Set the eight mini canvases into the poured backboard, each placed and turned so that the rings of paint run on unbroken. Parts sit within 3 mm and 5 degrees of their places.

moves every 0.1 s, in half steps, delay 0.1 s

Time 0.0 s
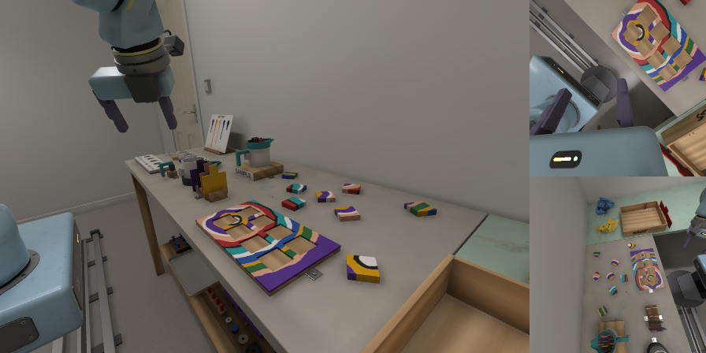C518 R458509354498587549600501503072e396412322

hold
R500506500
R500520500e502518501
R500536500e500536500
R500544500e500544500
R501544498e501542498
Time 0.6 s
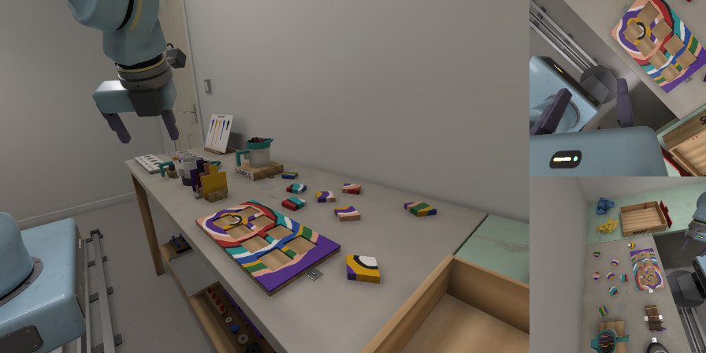C518 R458515355498587549600501503072e397416322

R500538500e497542500
R500522500e493530499
hold
hold
hold
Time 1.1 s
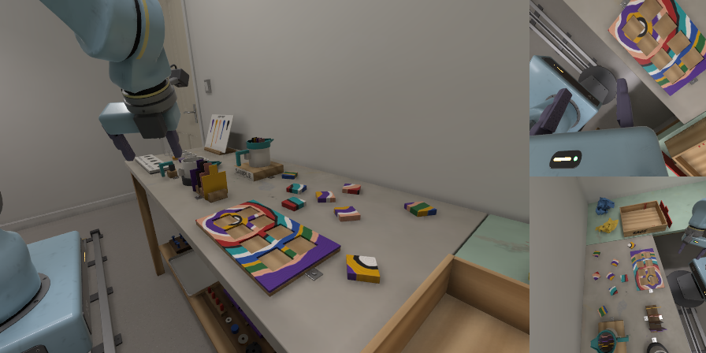C518 R459522354498587549600501503072e396425322

hold
hold
R510500503503506500500
R521502507506512499500
R532504511507520501500
R543504514508528499500
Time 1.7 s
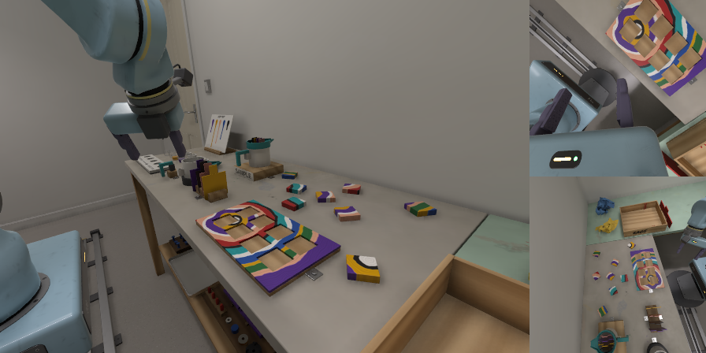C518 R461522355500586551600501499072e398425322

R550504518511532496500
R556504517513534497500
R557502519514534496500
R557502519512534495500
R556504517511534493500
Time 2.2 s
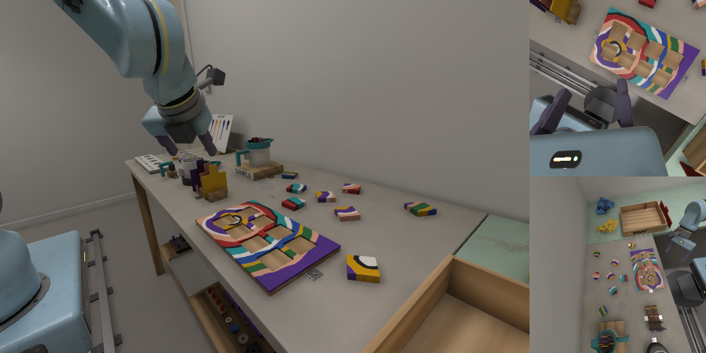C518 R475523360518580557595501469072e405426323

R557504516511534493500
R558502514512534492500
R558504514512534492500
R558504517510534490500
R557502516508534491500
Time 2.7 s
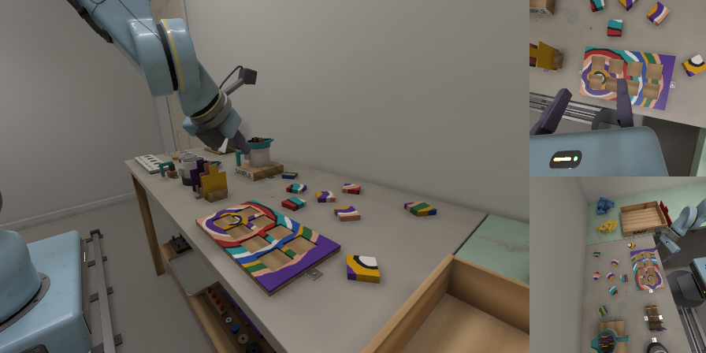C518 R492524365543571555578501438072e415429326

R549502512508530491500
R544502510506526492500
R533500507505520494500
R520500504504512495500
R510500500503506497500
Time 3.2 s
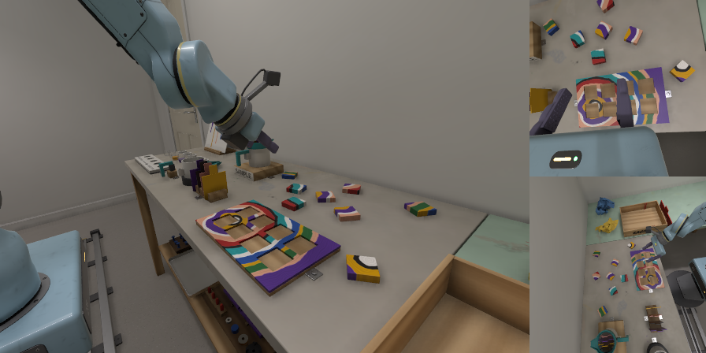C518 R504525368560565547561500421072e420430331

R504500501
hold
hold
R512500502500504500493
R526500503500508500500
